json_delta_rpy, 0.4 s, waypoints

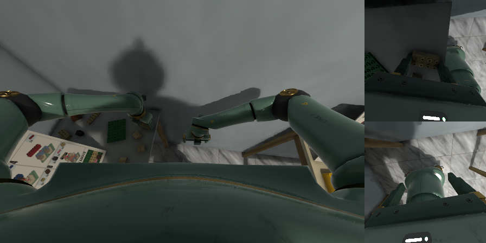R 321 -70 724, 0 0 -100, 0 -100 0, 110. L 395 206 779, 0 -1 -100, -39 -92 0, 62. Base. Head 1 64. Camera 115 1 1392, 44 1 -90, 1 -100 0

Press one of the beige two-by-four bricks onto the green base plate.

{"right": {"position": {"x": -0.6, "y": 0.2, "z": -0.9}}, "left": {"position": {"x": -0.1, "y": 5.0, "z": 30.0}, "rotation": {"roll": 0.0, "pitch": -0.1, "yaw": 0.0}, "grip": 0.48}, "base": {"forward": 0.1, "left": 0.0, "turn_left": 0.0}}
